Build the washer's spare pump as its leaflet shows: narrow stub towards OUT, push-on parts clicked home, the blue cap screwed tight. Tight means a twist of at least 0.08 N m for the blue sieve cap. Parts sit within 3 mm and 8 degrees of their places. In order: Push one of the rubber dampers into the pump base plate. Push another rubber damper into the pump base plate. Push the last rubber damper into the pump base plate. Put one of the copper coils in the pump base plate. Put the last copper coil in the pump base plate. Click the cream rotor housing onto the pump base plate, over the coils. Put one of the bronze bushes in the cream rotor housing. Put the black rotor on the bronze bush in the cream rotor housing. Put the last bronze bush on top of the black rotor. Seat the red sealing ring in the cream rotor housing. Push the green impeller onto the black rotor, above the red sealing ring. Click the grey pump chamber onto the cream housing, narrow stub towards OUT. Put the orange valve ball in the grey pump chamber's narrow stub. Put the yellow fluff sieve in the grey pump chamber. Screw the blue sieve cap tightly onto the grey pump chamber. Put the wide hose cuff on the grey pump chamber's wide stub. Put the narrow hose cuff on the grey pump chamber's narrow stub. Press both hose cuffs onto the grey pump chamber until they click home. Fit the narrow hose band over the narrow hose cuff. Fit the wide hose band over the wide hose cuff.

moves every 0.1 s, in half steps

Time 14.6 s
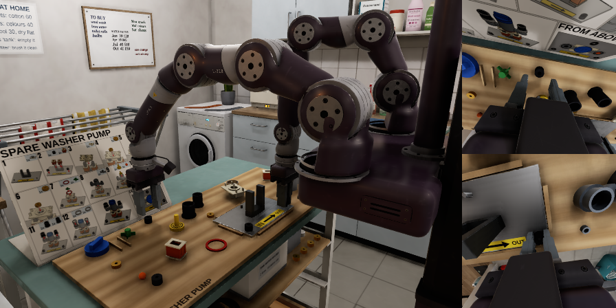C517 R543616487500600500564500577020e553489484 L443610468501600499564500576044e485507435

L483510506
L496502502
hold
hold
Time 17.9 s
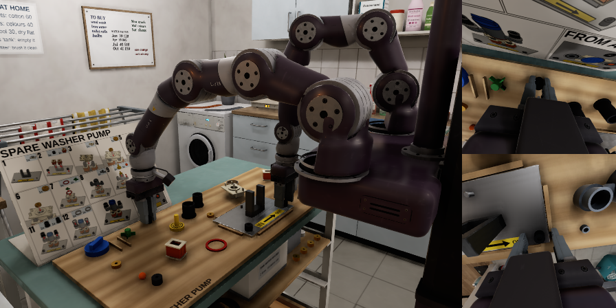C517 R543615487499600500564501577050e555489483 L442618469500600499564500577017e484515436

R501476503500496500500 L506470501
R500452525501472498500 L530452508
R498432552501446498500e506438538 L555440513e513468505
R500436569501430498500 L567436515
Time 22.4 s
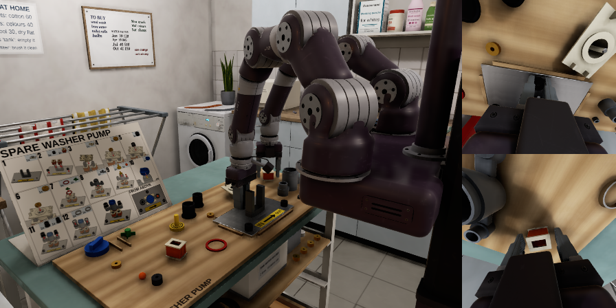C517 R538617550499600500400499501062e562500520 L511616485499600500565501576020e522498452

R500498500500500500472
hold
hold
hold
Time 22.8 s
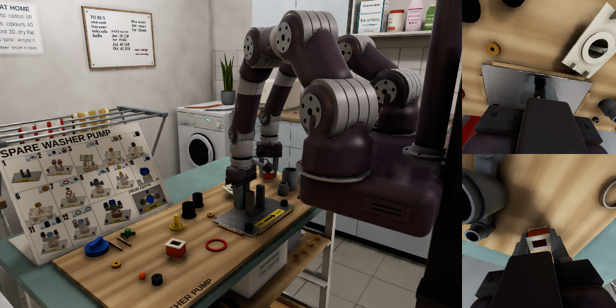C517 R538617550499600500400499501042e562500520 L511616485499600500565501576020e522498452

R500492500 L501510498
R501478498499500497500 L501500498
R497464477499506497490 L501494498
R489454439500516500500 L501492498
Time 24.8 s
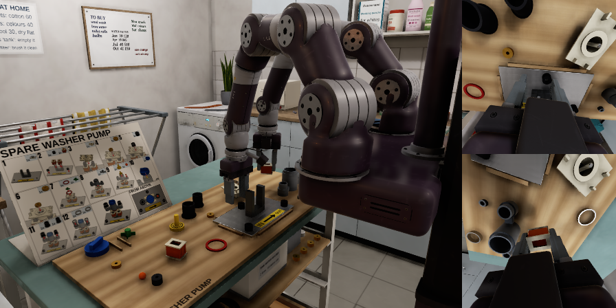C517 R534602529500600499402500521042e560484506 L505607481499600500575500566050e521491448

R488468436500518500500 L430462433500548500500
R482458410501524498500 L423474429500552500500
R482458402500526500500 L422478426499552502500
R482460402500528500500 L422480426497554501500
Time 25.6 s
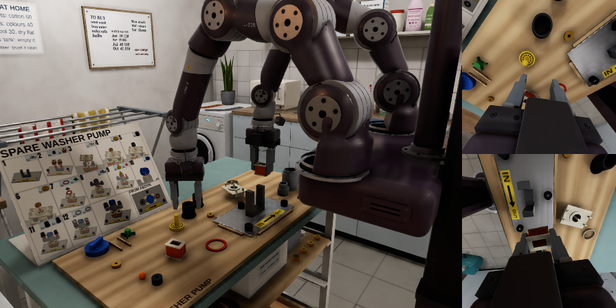C517 R525589490500600501418500557042e558470480 L471600451501600501600499492050e501484427

R487512426497520501500 L421512428498554503500
R494512450497514501500 L423518429498554503500
R498506478 L423520429499554502500
L431520436499548502500
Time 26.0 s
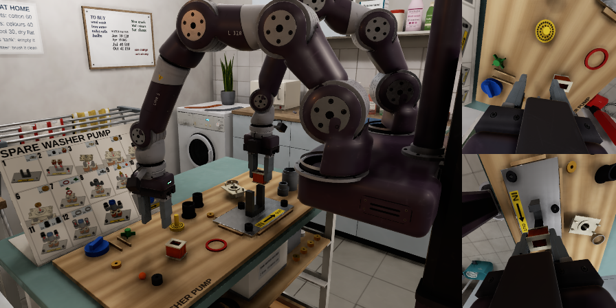C517 R524592481500600500423500564042e555472474 L453604436501600501588500453050e490489418

L444516448498540503500
L462510465498526503500
L485504482499512502500
hold
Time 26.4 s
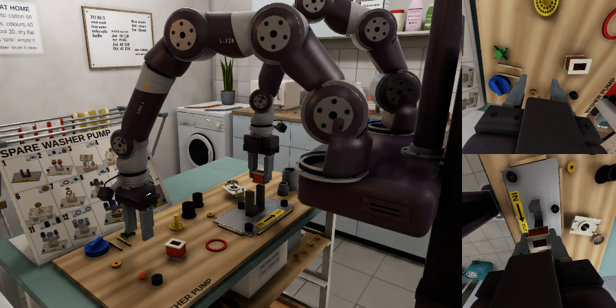C517 R524592481500600499423501564042e555472474 L446606430500600500579500439050e485493414

hold
hold
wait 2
L503498502
hold
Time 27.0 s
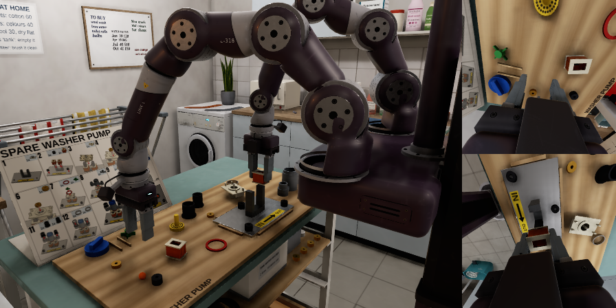C517 R524592481500600499423501564042e555472474 L446606430500600500579500439050e485493414

hold
hold
R503506502 L535490495500492500512
R503512502500502500500 L569482491500482500500
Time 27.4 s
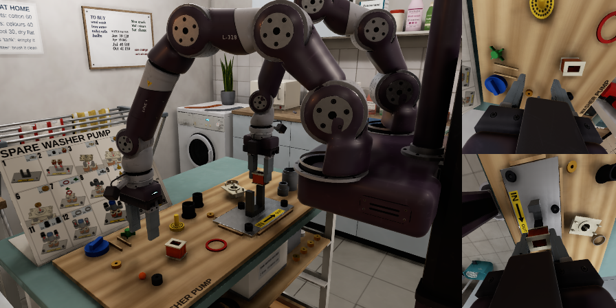C517 R524593481500600499423501564042e555472475 L451605430500600500582500443062e486491414

R504512500 L581488491500480500500
R504514500 L578502491500480500500
R503524499 L567508492500482500500
R503536499 L552508493498488499500
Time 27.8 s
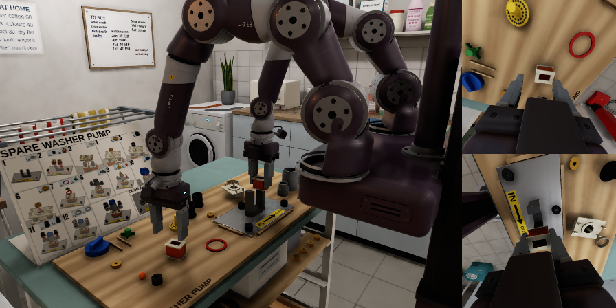C517 R524598481500600500424500565042e552475475 L466606427499600500589501455062e493485414

R503542499 L530504496499494497500
R503542499 L510500499501498498500
R503540499
R503538499
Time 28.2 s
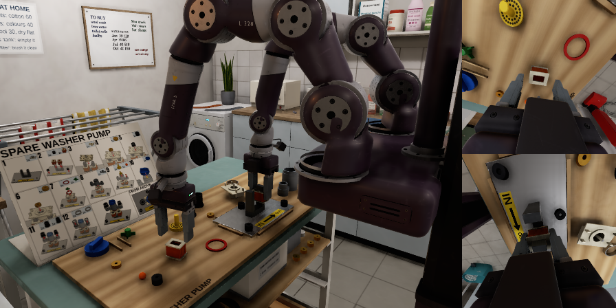C517 R524608481501600499424501565042e547483476 L468606427500600500590500456062e494485414

R503524499
R502510501
hold
hold
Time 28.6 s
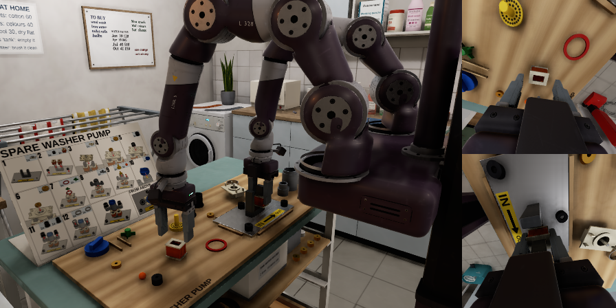C517 R524610481500600499424501565042e545486477 L468606427500600500590500456062e494485414

R503498499500500500538
hold
hold
hold
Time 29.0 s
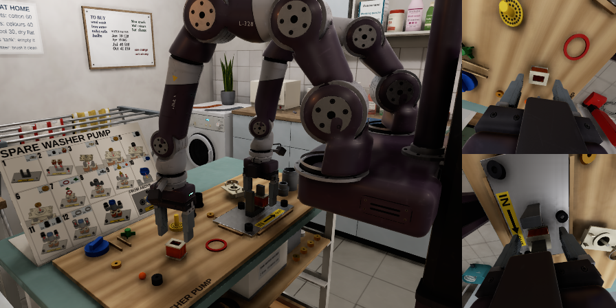C517 R524610481501600499424501565080e545486477 L468606427500600500590500456062e494485414

R502492501 L503502499
R500462509500496500500 L502514501
R496428519500492500500 L502528501499498502500
R495414525500490500500 L503534499
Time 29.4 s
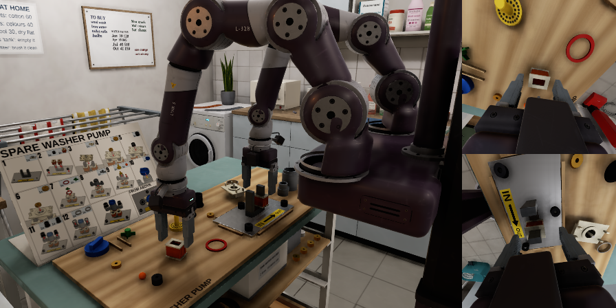C517 R523600484500600499421500562080e549480477 L468611427500600500590500457062e492488415

R494420531500488500500 L503532499500498500500
R487446552501480498500 L500524500
R478474572501470498500 L501516498
R475494580498468499500
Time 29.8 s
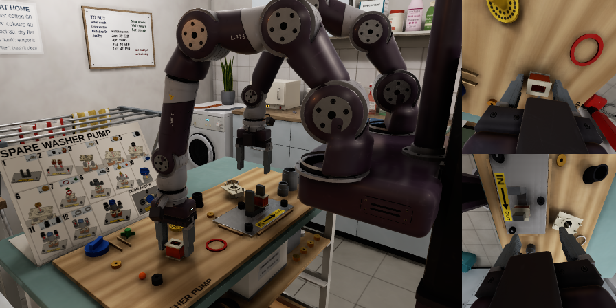C517 R519590496500600499412501547080e555473482 L468616427500600500591500458062e490493416

R476502583500468500500 L502500501
R476506583502466501500
R478510579502468501500
R481510567502474501500
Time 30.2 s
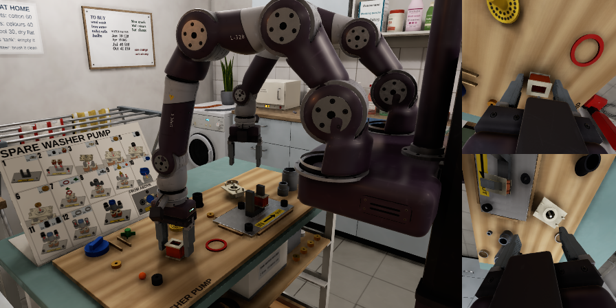C517 R513592514501600498403501524080e552479492 L468616427500600500591500458062e490493416

R485508551502480501500
R492504530502488501500
hold
hold
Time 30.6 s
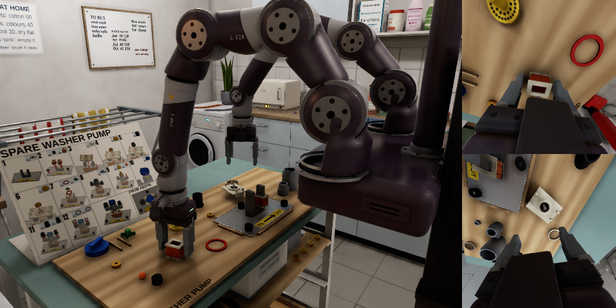C517 R512593519501600499401501517080e551483496 L468616427500600500591500458062e490493416

L503498499
L503498499500500500472
hold
hold
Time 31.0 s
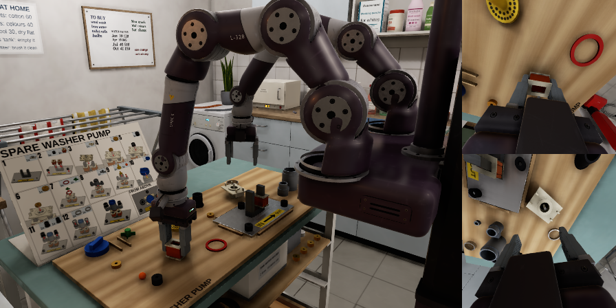C517 R512593519500600499402501517080e551483496 L468616427500600500591500458042e490493416

hold
L502496501
L502486501
L507472504
L529458526500504500500
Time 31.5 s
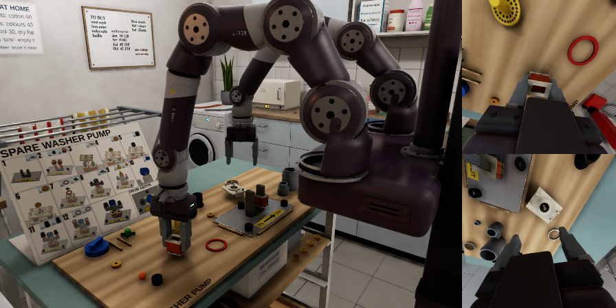C517 R511593519500600499402501517080e551483496 L469612428500600500590500457042e491491415

L553452548500508500500
L565450560500510500500
L569452562501510498500
L569454562501510498500
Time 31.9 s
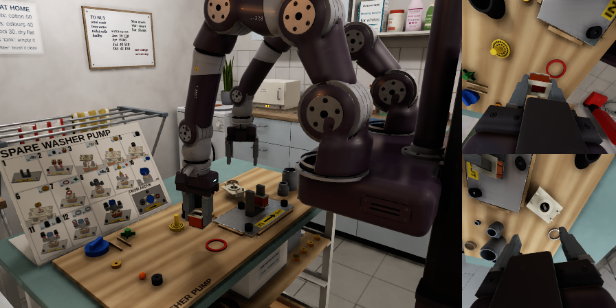C517 R512593519500600499402501517080e551483496 L483602441499600500587501451042e503481422

L567456561501512498500
L569458562501512498500
L568460563501510498500
L569462564501512498500
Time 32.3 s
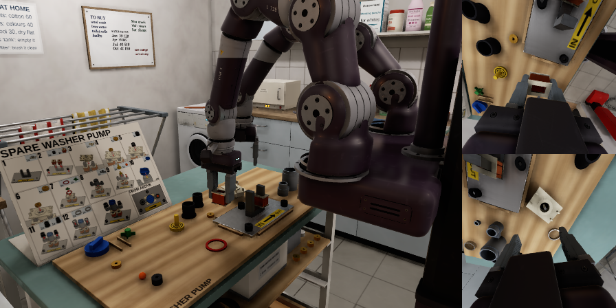C517 R512593519500600499402501517080e551483496 L498593454498600500583501444042e516474428

L571464565502512497500
L571476565502512497500
L569492562501510498500
L557506553501508498500
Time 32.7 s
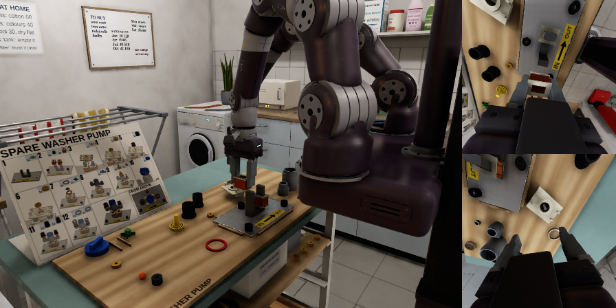C517 R512593519500600499402501517080e551483496 L512590467499600500578501437042e526472433

L544514541501508498500
L527510522
hold
hold
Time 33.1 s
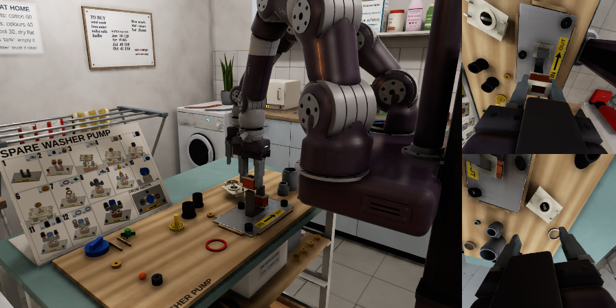C517 R512593519500600499402501517080e551483496 L517591472500600500576500435042e529474437

hold
hold
L500498500
hold
L499498497
